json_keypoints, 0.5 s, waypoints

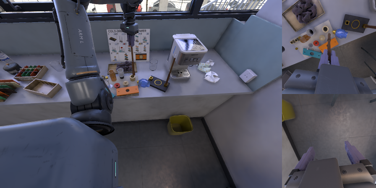R 530 -256 947, 0 0 -100, 0 -100 0, 94. L 213 745 1376, 0 0 -100, 75 -66 0, 11. Base. Head 81 55. Camera 172 71 1717, 9 57 -82, 99 -16 0
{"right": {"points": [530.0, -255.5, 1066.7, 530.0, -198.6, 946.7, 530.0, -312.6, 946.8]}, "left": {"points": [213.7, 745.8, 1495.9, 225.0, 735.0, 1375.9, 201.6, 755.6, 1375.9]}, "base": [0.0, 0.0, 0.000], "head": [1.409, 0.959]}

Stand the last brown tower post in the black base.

{"right": {"points": [530.0, -255.7, 1066.9, 530.0, -198.6, 946.9, 530.0, -312.6, 946.9]}, "left": {"points": [374.2, 738.5, 1469.3, 383.3, 733.9, 1349.3, 365.3, 742.8, 1349.3]}, "base": [-0.1, 0.0, 0.000], "head": [1.407, 0.959]}
